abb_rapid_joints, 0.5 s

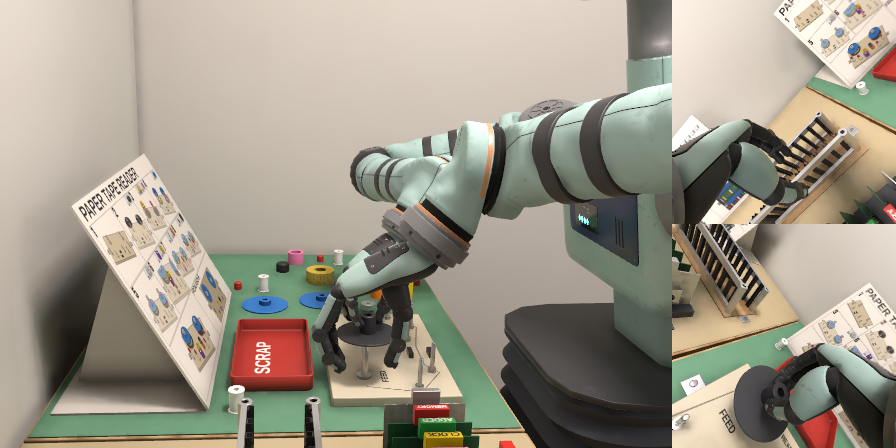R joints 75 39 -66 130 79 -117 123, 409 -15 101, 0 0 -100, 96 27 0, 15, tips 13 24 104, 18 53 105, 4 51 106. L joints 108 93 -98 138 81 -72 99, 450 251 174, 0 0 -100, -100 0 0, 35, tips 12 -15 105, 18 -63 105, 4 -63 105. Torso joints 204. Base. Camera 530 802 438, -9 -97 -25, -100 8 3
T_ROB_R: MoveAbsJ [75.5,38.9,-66.5,130.4,78.8,-117.5,123.1], vmax, fine, tool0;
T_ROB_R: g_MoveTo 15.4;
T_ROB_R: Set_thumb [12.7,24.0,104.4];
T_ROB_R: Set_index [18.2,52.7,105.2];
T_ROB_R: Set_middle [3.5,51.4,105.9];
T_ROB_L: MoveAbsJ [108.0,93.0,-97.8,137.5,80.9,-71.6,98.6], vmax, fine, tool0;
T_ROB_L: g_MoveTo 35.2;
T_ROB_L: Set_thumb [12.2,-15.5,105.1];
T_ROB_L: Set_index [17.7,-63.1,105.4];
T_ROB_L: Set_middle [3.5,-63.5,105.3];
Set_torso [204.2];
Set_base [0.0,0.0,0.0];

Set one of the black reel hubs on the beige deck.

T_ROB_R: MoveAbsJ [74.4,38.1,-67.9,129.6,76.2,-117.5,122.7], vmax, fine, tool0;
T_ROB_R: g_MoveTo 0.5;
T_ROB_R: Set_thumb [13.3,32.6,102.4];
T_ROB_R: Set_index [17.4,46.8,103.6];
T_ROB_R: Set_middle [3.7,48.5,104.9];
T_ROB_L: g_MoveTo 35.0;
T_ROB_L: Set_thumb [12.3,-15.2,105.1];
T_ROB_L: Set_index [17.7,-62.7,105.6];
T_ROB_L: Set_middle [3.5,-63.7,105.3];
Set_base [0.2,0.0,0.0];
